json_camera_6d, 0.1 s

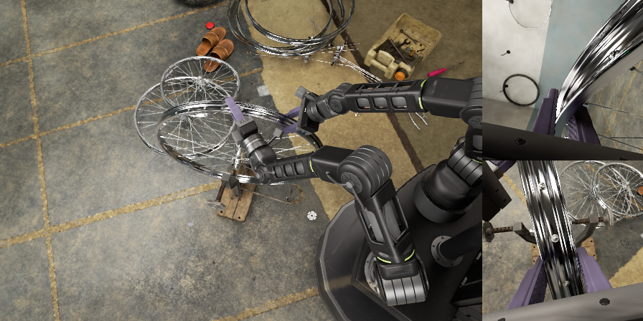R 144 -117 1287, -48 18 86, 20 -93 31, 40. L -34 -179 1255, -46 -81 37, 5 39 92, 15. Camera 1783, -6 -40 -92
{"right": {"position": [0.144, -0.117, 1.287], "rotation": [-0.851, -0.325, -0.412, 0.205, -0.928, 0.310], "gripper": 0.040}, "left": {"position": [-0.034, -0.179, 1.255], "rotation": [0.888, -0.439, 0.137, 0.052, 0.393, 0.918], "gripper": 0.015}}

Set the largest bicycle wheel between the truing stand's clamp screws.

{"right": {"position": [0.144, -0.118, 1.286], "rotation": [-0.851, -0.316, -0.420, 0.201, -0.934, 0.295], "gripper": 0.000}, "left": {"position": [-0.033, -0.183, 1.252], "rotation": [0.887, -0.443, 0.131, 0.052, 0.377, 0.925], "gripper": 0.000}}
